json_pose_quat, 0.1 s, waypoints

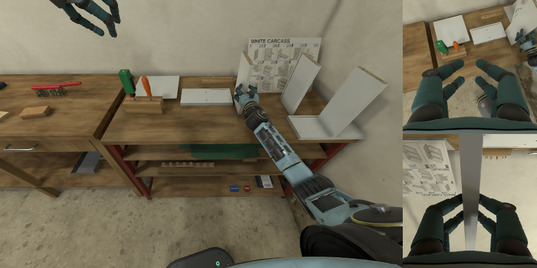R 709 -399 139, 97 -23 1, 23 97 -1, 10, tips 18 -12 129, 19 14 130, -19 14 131, -19 -13 130. L 628 78 445, 52 -31 -79, -52 -86 0, 20, tips 19 18 131, 19 -18 131, -19 -18 131, -19 18 131. Base. Head -16 48. Camera 132 -23 540, 65 -18 -74, -27 -96 0
{"right": {"position": [0.709, -0.399, 0.139], "rotation": [0.706, 0.077, 0.699, -0.084], "gripper": 0.010, "thumb": [0.018, -0.012, 0.129], "index": [0.019, 0.014, 0.130], "middle": [-0.019, 0.014, 0.131], "ring": [-0.019, -0.013, 0.130]}, "left": {"position": [0.628, 0.078, 0.445], "rotation": [0.086, 0.912, -0.255, 0.309], "gripper": 0.020, "thumb": [0.019, 0.018, 0.131], "index": [0.019, -0.018, 0.131], "middle": [-0.019, -0.018, 0.131], "ring": [-0.019, 0.018, 0.131]}, "base": [0.000, 0.000, 0.000], "head": [-0.275, 0.831]}

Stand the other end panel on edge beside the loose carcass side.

{"right": {"position": [0.708, -0.399, 0.135], "rotation": [0.708, 0.077, 0.697, -0.085], "gripper": 0.000, "thumb": [0.019, 0.025, 0.102], "index": [0.019, -0.036, 0.079], "middle": [-0.019, -0.037, 0.076], "ring": [-0.019, 0.036, 0.079]}, "left": {"position": [0.627, 0.078, 0.444], "rotation": [0.089, 0.910, -0.256, 0.314], "index": [0.019, -0.017, 0.132], "ring": [-0.019, 0.019, 0.131]}, "base": [0.000, 0.000, 0.001], "head": [-0.261, 0.828]}
